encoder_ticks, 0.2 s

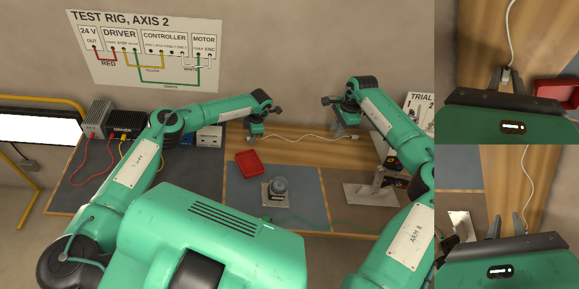R joints 102 33 -108 58 -76 86 -89, 763 -327 132, -1 0 -100, 93 37 -1, 26. L joints 88 -1 -102 45 -83 80 -23, 743 -24 13, 0 1 -100, -94 -35 0, 26. Torso joints 562. Base. Camera 12 -21 863, 61 12 -79, 24 -97 4
3206,2420,821,2705,1186,3028,1038,26,3054,2037,882,2566,1104,2960,1784,26,562,0,0,2048

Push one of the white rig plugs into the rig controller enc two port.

3206,2419,821,2702,1186,3028,1037,26,3049,2035,881,2563,1102,2956,1783,26,562,0,0,2048
